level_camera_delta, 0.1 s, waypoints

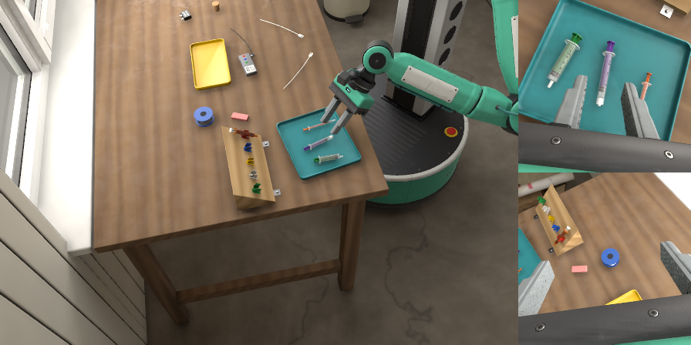R -231 786 1097, -19 63 -76, -98 -4 21, 110. L 85 1051 863, -55 77 -32, -50 1 87, 36. Camera 1117, -8 82 57, 100 10 0

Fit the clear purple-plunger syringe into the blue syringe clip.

R500500500500500500500 L500500500500501500497
